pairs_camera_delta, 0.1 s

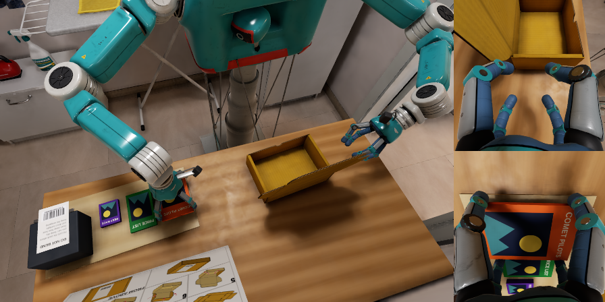R -156 130 688, 2 49 87, -43 79 -44, 126, tips 0 -72 123, 69 0 123, 0 69 123, -66 0 123. L 369 -8 696, -70 56 44, -69 -69 -21, 59, tips 0 36 123, 36 0 123, 0 -36 123, -36 0 123. Base. Camera 708, -1 -49 -87

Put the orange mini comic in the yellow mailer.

R: position x=+1 y=-1 z=-2 rotation rx=+0.1 ry=+0.0 rz=+0.0 grip=-13 thumb thumb_x=+0 thumb_y=+14 thumb_z=+4 index index_x=-26 index_y=+1 index_z=+4 middle middle_x=+0 middle_y=-26 middle_z=+4 ring ring_x=+25 ring_y=+1 ring_z=+3 | L: position x=+0 y=+0 z=+0 thumb thumb_x=+0 thumb_y=+1 thumb_z=+0 index index_x=+0 index_y=+0 index_z=+0 middle middle_x=+0 middle_y=+0 middle_z=+0 ring ring_x=+0 ring_y=+0 ring_z=+0 | base forward=+0 left=+0 turn_left=+0.0
